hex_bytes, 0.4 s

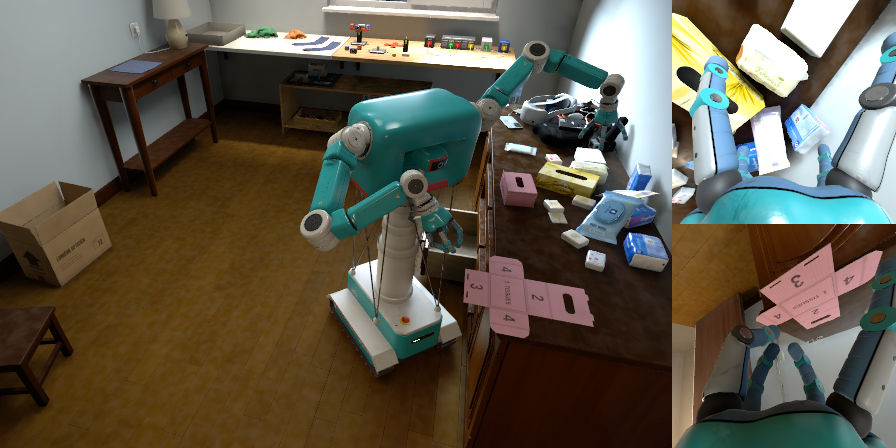R 327 773 981, 54 79 -27, 83 -56 2, 17, tips 0 -15 123, 96 0 108, 0 16 123, -17 0 123. L 1041 724 1610, 23 97 10, 44 -19 88, 126, tips 0 98 106, 75 0 122, 0 -78 120, -76 0 122. Base. Camera 924, 0 58 82, 100 0 0

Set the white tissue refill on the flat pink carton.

800800800800800800DD68008008008008008008008008008008008008A3C4A9D878686767A000800800800800800800800800800800800800800800800
